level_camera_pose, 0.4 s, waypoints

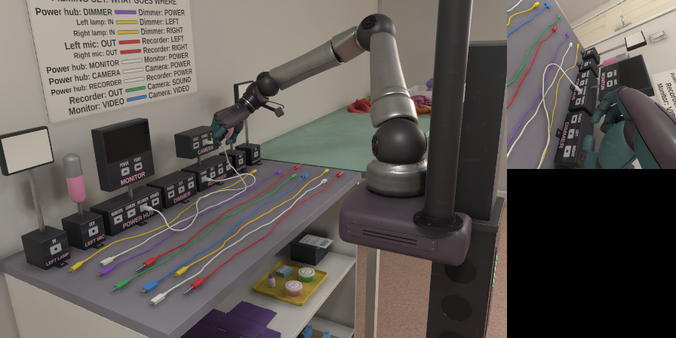R -115 332 1317, -42 89 20, -66 -14 -74, 10, tips 18 29 106, 18 64 108, 6 44 74, -10 40 65, -22 39 60. Base. Camera 519, -1 30 95, 100 5 0
R471583579458589520434486426010t500500500i500500500m500500500r500500500l500500500 B500500500

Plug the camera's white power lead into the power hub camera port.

R452590546472596501411475463009r500501501l501501499
